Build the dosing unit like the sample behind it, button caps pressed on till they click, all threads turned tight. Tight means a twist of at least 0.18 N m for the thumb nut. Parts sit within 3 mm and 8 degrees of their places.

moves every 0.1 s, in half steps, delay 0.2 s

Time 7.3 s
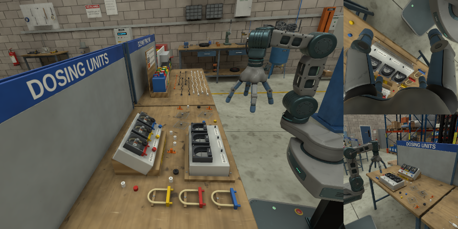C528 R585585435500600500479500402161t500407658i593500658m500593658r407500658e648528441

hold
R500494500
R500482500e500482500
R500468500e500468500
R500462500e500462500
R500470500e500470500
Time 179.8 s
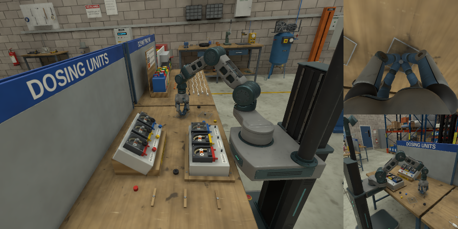C528 R511649536500600500420500561012t500485658i516500657m500516659r485500658e556543496

Rt500510496i490500494m500485493r514500493
Rt500512495i486500492m500482491r518500491
Ri486500492
R499500498500502500500m500483491
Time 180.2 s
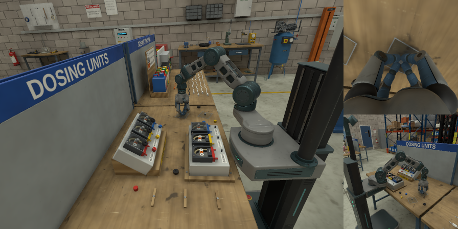C528 R511649536500600500420500560009t500487657i514500657m500515658r486500657e556543496

Ri486500492
Rm500482491r517500491
R502500499t500511494i485500492m500482490
R502500499498498501500m500481490r518500490
Rt500512494
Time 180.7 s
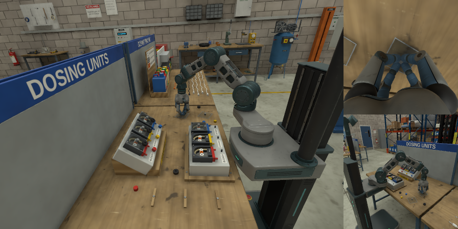C528 R511649536500600500421500561008t500487657i514500657m500514658r486500657e556543496

R500500500500500500500i484500491m500481489r519500490
Rm501480489
Rt500512493r519500489
R500496500t500513493i483500490m501479488r520500488
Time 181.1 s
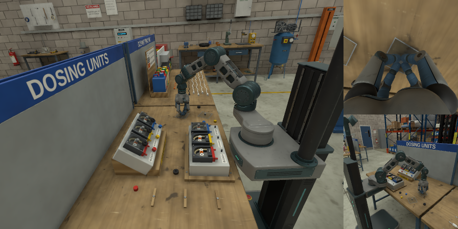C528 R511649535500600500420500560008t500487657i514500657m500514658r486500657e556543496

R500482500m501479488
R502462495500498500500m501478488r521500488
R505444479500490500500m501478487
R507434458500478500500t500514492i482500489m501478486r521500487
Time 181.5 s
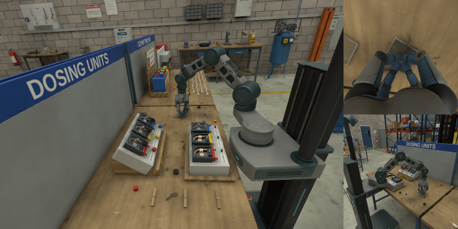C528 R511648535500600500420500560008t500487657i514500657m500514658r487500657e557543496

R511434426500462500500m501478486
R515438400499450498500m501478486
R518444384499442498500i482500490m501478487
R519452377499438498500
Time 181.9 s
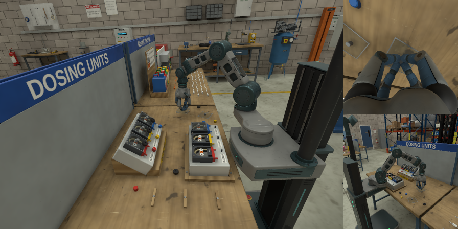C528 R513635527499600500412499547008t500487657i514500656m500514657r487500657e563534488

R522460373499436498500m501478487e557470441
R521462372497436499500m501478487e559478449
R521466372497436499500m501478487
R520470370499434498500m502478487
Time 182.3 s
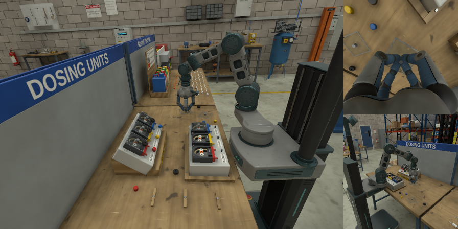C528 R517625501500600501400500504008t500487657i514500657m500514657r487500657e575525474

R519472368499434498500i483500490m502478487
R522474369496434497500m502478487
R522478369496432497500m502478487
R519482368497432499500m502478487
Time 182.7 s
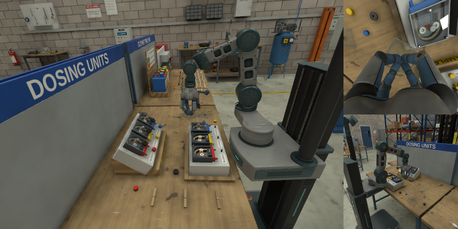C528 R521618474499600501409500458008t500487657i514500657m500514657r487500657e586522465

R519486368499434498500m502477487r522500487
R520492374499438498500m502477487
R516504392499446498500m502477487
R513516414497456499500m502477486
